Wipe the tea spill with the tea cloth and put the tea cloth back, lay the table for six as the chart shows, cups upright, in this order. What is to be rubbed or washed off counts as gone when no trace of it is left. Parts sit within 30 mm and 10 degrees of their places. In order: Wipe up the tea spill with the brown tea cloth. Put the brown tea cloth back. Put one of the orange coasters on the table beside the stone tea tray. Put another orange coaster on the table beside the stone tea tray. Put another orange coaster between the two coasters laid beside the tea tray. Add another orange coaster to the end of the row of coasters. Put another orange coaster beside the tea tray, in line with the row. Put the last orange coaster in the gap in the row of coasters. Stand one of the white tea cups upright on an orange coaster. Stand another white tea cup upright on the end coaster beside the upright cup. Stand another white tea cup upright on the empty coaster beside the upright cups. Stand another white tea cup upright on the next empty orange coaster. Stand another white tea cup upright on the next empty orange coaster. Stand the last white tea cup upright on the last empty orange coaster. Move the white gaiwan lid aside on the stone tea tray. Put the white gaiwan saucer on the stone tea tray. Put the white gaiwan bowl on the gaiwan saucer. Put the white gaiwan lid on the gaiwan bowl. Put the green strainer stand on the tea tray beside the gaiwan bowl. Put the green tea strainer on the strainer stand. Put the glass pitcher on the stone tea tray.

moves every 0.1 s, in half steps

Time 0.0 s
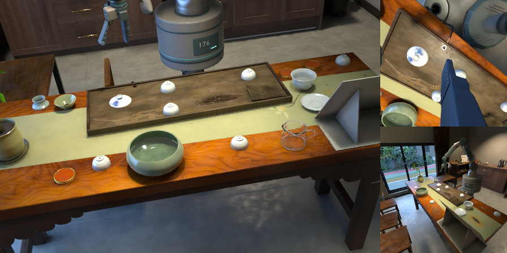C537 R418686646500600499588501548090e462563706

R501498503
R510498503500498500500
R523496504500496500500
R550496505500490500500
R579496506501484498500
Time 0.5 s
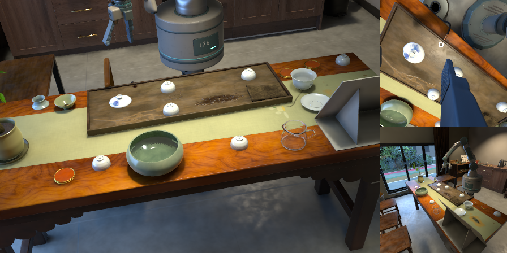C537 R425686646500600500585500552090e464562707

R604496509503478499500
R618494509503474499500
R624496508501472498500
R625496508502472497500
R627496508503474497500
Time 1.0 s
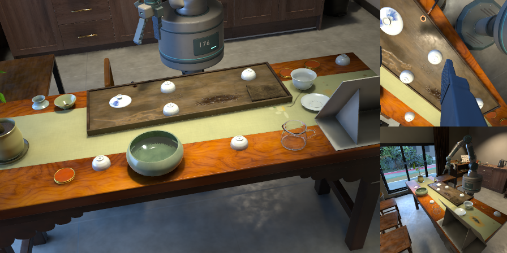C537 R454686648500600502571499570090e477557711

R626496509503474497500
R626496508503474497500
R626496508503472495500
R626496508503472495500
R626496508502472496500
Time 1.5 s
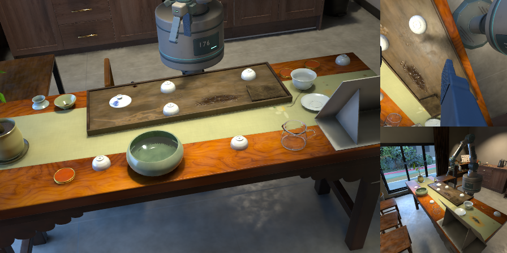C537 R486686649500600505553496585090e487556714

R627496509502474496500
R627496509502474496500
R627496507504474495500
R626496506503472496500
R626498508503472497500
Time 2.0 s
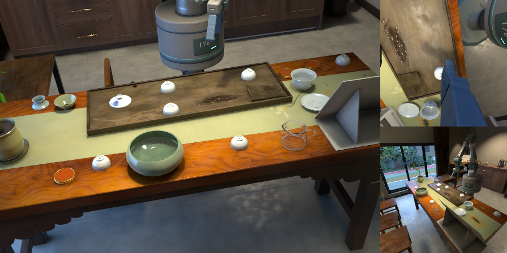C537 R517685651499600507532494595090e497556713

R628498508502474495500
R627498508503474495500
R627496507503474495500
R627496506503474497500
R625496506504474497500
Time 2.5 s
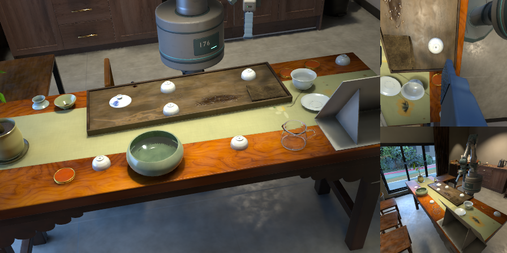C537 R549685652498600509510491599090e510560709

R624498506503472495500
R625498507504472496500
R620498505504474496500
R610498505504476496500
R586498505502482496500
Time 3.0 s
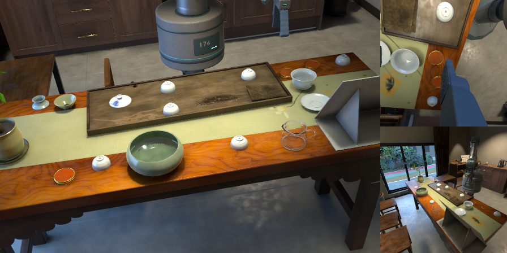C537 R576685653497599512489488599090e525567704

R558498504500488496500
R528496503500494498500
R508496499
R500498500
hold
hold
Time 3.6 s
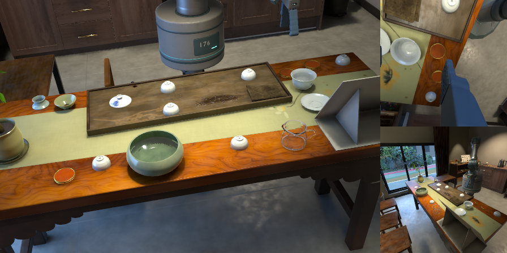C537 R584685654498599512483488598090e530569703

hold
hold
R496496501
R496494501
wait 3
E497503
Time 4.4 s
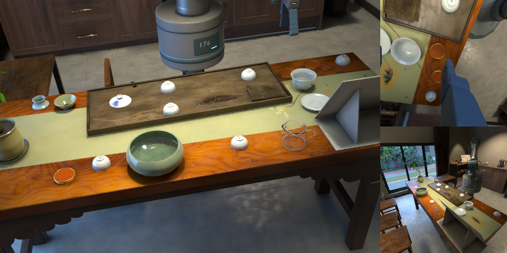C537 R584684654498599512483488598090e529569703

E482521
E457550
E432579
E420593
E428584
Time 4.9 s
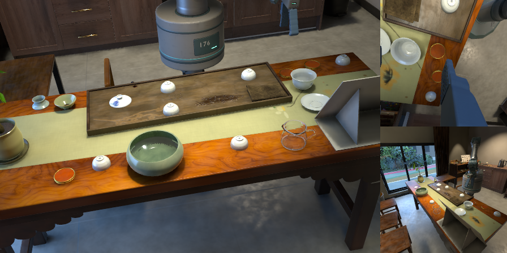C537 R584684654498599512483488598090e529569703

E452556
hold
hold
hold
hold
hold
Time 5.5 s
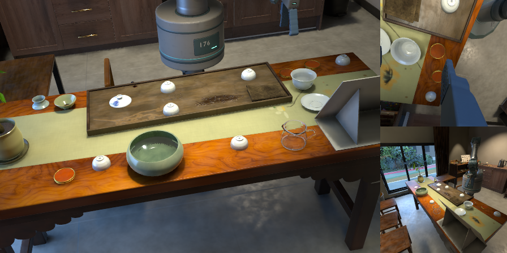C537 R584684654498599512483488598090e529569703

hold
E502500
E515497
E540493
E572488
E604483
E632478
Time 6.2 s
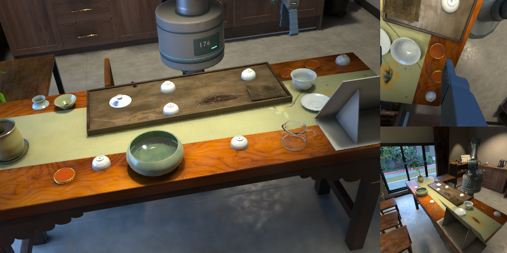C537 R584684654498599512483488598090e529569703

E654474
E667472
E671472
E665473
E651475
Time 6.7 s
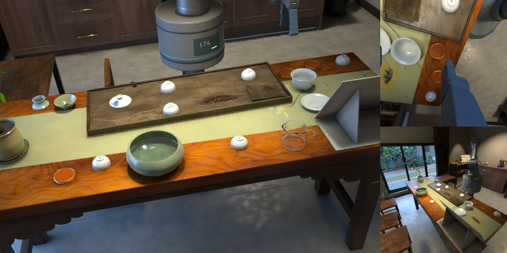C537 R584684654498599512483488598090e529569703

E628479
E598483
E563489
hold
hold
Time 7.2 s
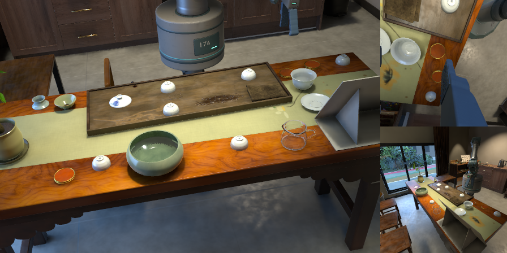C537 R584684654498599512483488598090e529569703

hold
hold
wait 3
E489501
E463503
E427505
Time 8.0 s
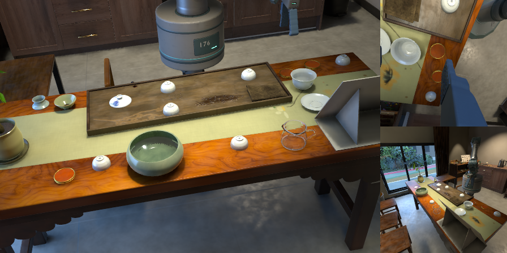C537 R584684654498599512483488598090e529569703

E394507
E373508
E370508
E385507
E417505
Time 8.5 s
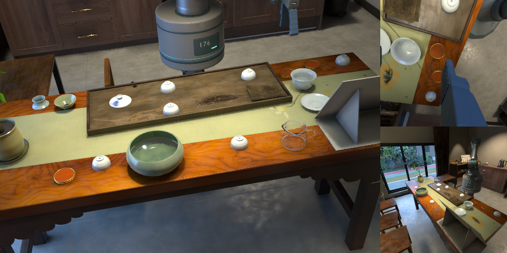C537 R584684654498599512483488598090e529569703

hold
hold
hold
hold
hold
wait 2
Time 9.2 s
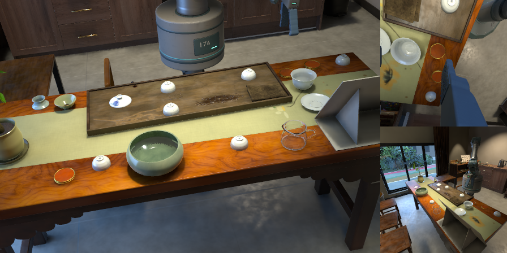C537 R584684654498599512483488598090e529569703

B502497500
B506487500
B512472500
B518458500
B522449500
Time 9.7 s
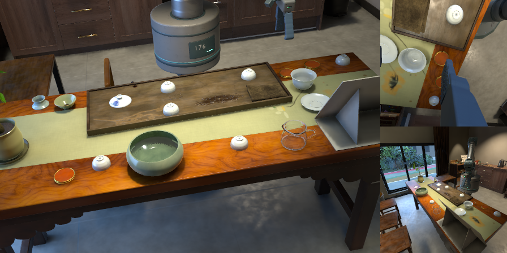C537 R575684643498599512483488598090e523569694

R496498499 B525445500
B525445500
B522449500
B518459500
B512472500
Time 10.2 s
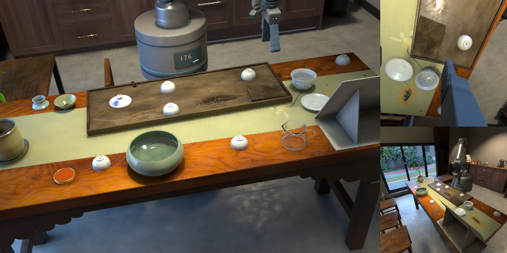C537 R560684623498599512483488598090e506569672

B506487500
hold
hold
hold
hold
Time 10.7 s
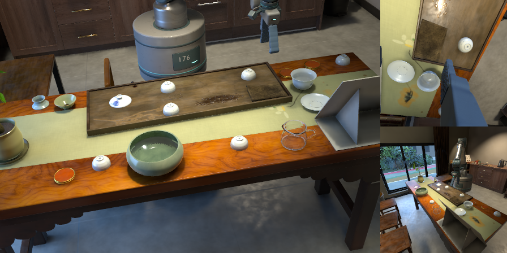C537 R558684621498599512483488598090e504569670

E502502
E519517
E548541
E578566
E594580
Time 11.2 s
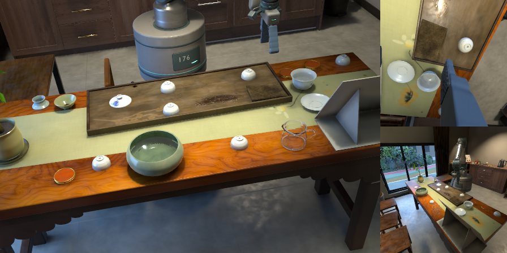C537 R558684621498599512483488598090e504569669

E588574
E560551
hold
hold
hold
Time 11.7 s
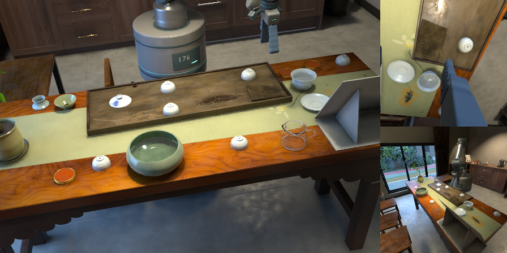C537 R558684621498599512483488598090e504569669

hold
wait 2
E498498
E481484
E453460
E422434
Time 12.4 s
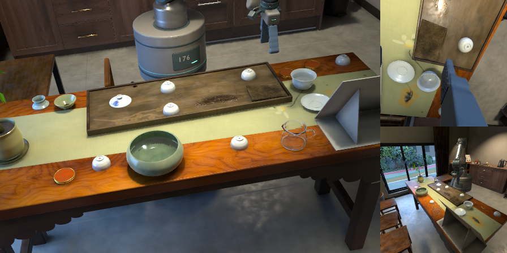C537 R558684621498599512483488598090e504569669

E406420
E412426
E440449
hold
hold
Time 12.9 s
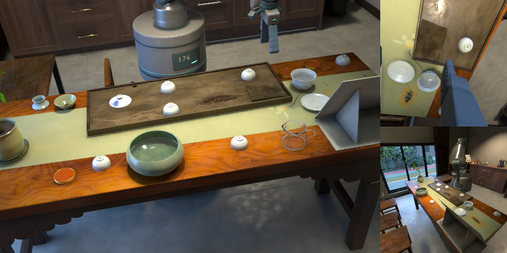C537 R558684621498599512483488598090e504569669

hold
hold
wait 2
E497502
E481513
E452534
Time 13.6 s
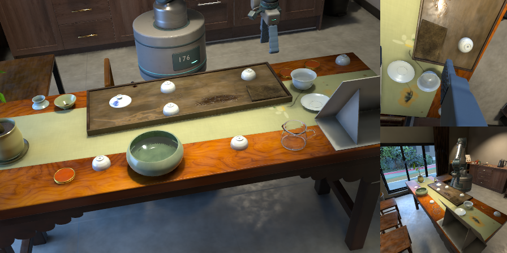C537 R558684621498599512483488598090e504569669

E420556
E399571
E399571
E421555
hold
